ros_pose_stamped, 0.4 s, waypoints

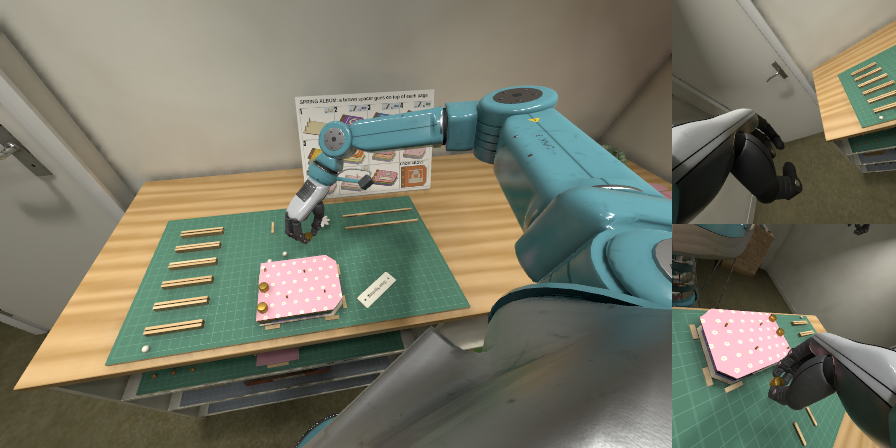R 475 -217 86, 0 -1 -100, -1 100 -1, 12, tips 16 33 124, 24 61 126, 6 60 125. L 362 417 355, 0 0 -100, -100 0 0, 13, tips 17 -27 107, 17 -67 108, 6 -44 74. Base. Head -37 47. Camera 141 -48 518, 54 -41 -73, -60 -80 0
right_pose: {position: {x: 0.4755, y: -0.2168, z: 0.0863}, orientation: {x: -0.007, y: 1.000, z: -0.003, w: 0.001}}
right_gripper: {position: 0.0123}
right_thumb: {thumb_x: 0.0155, thumb_y: 0.0330, thumb_z: 0.1244}
right_index: {index_x: 0.0240, index_y: 0.0606, index_z: 0.1259}
right_middle: {middle_x: 0.0060, middle_y: 0.0600, middle_z: 0.1253}
left_pose: {position: {x: 0.3620, y: 0.4168, z: 0.3553}, orientation: {x: 0.708, y: -0.706, z: 0.000, w: 0.001}}
left_gripper: {position: 0.0132}
left_thumb: {thumb_x: 0.0171, thumb_y: -0.0269, thumb_z: 0.1069}
left_index: {index_x: 0.0173, index_y: -0.0668, index_z: 0.1080}
left_middle: {middle_x: 0.0063, middle_y: -0.0435, middle_z: 0.0740}
base: {forward: 0.0000, left: 0.0000, turn_left: 0.000}
head: {pan: -0.644, tilt: 0.821}

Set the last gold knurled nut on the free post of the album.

right_pose: {position: {x: 0.4759, y: -0.1676, z: 0.0861}, orientation: {x: -0.299, y: 0.954, z: -0.002, w: 0.001}}
right_gripper: {position: 0.0000}
right_thumb: {thumb_x: 0.0166, thumb_y: 0.0435, thumb_z: 0.1213}
right_index: {index_x: 0.0225, index_y: 0.0546, index_z: 0.1240}
right_middle: {middle_x: 0.0060, middle_y: 0.0555, middle_z: 0.1235}
left_pose: {position: {x: 0.3620, y: 0.4169, z: 0.3552}, orientation: {x: 0.708, y: -0.707, z: 0.000, w: 0.001}}
left_thumb: {thumb_x: 0.0170, thumb_y: -0.0270, thumb_z: 0.1069}
left_index: {index_x: 0.0182, index_y: -0.0665, index_z: 0.1080}
left_middle: {middle_x: 0.0063, middle_y: -0.0436, middle_z: 0.0742}
